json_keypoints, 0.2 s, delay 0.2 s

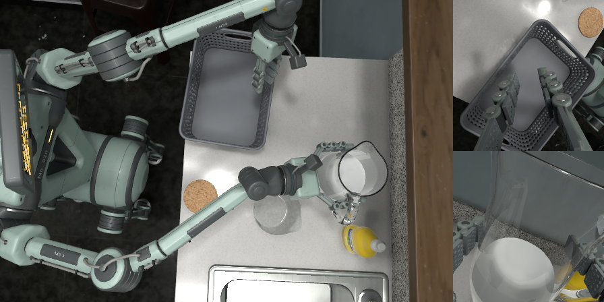R 874 95 254, 92 30 -26, 33 -94 11, 108. L 632 270 241, 1 -33 -94, -56 -79 27, 29. Camera 602 -30 1066, -3 14 -99, 98 20 0
{"right": {"points": [763.5, 59.3, 285.2, 852.4, 154.9, 247.5, 895.1, 35.3, 261.0]}, "left": {"points": [630.5, 309.0, 354.1, 618.3, 250.3, 247.2, 645.7, 288.9, 234.2]}}

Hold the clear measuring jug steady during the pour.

{"right": {"points": [746.2, -10.5, 337.2, 842.8, 73.3, 298.2, 874.8, -39.1, 314.5]}, "left": {"points": [653.4, 292.5, 313.8, 631.8, 225.1, 213.9, 669.1, 253.2, 198.9]}}
